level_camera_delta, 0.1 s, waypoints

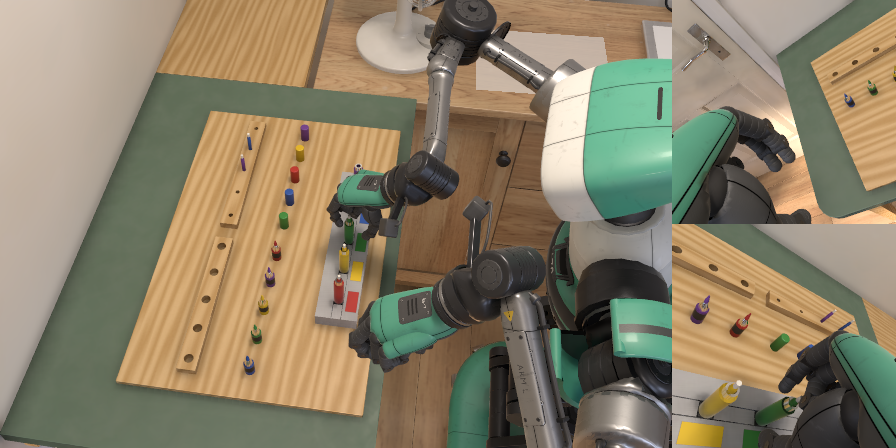R 27 1023 763, -7 100 4, -88 -8 47, 21, tips 15 21 124, 15 72 125, 7 43 73, -10 40 65, -21 39 59. L 74 842 443, 1 100 1, 100 -1 -1, 42, tips 15 -18 124, 23 -75 125, 6 -75 125, -10 -40 66, -21 -39 59. Base. Camera 1121, 0 80 60, 100 0 0

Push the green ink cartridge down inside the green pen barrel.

R490470510499500500493t501505499i501496499m500500498r500500497l501500498 L501500500500500500500t500501500i500500500m500500500r500500500l500500500 B500500500
